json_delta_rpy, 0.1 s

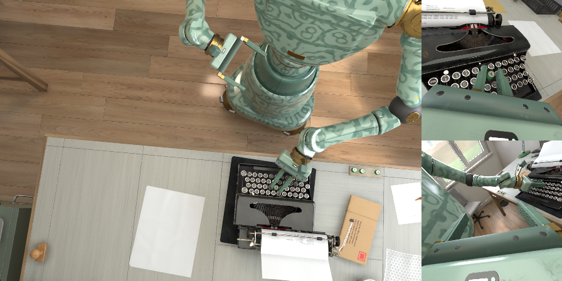R 276 -112 282, 12 96 -26, 95 -19 -27, 110. L 555 114 90, 82 -19 -54, -22 -98 0, 22. Base. Camera 709 -72 1384, -16 -7 -98, -38 92 0

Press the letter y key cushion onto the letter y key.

{}
